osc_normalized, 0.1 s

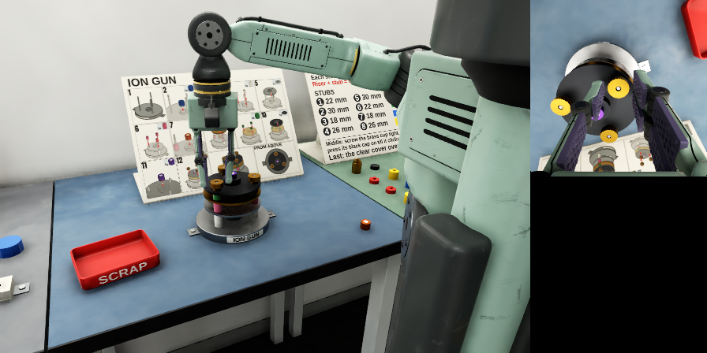R 639 159 132, 0 0 -100, 25 97 0, 32. Base. Camera -15 299 418, 86 -31 -40, -34 -94 1

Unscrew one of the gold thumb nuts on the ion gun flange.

[0.000, 0.000, -0.003, 0.000, 0.000, 0.000, 0.46, 0.000, 0.000, 0.000]
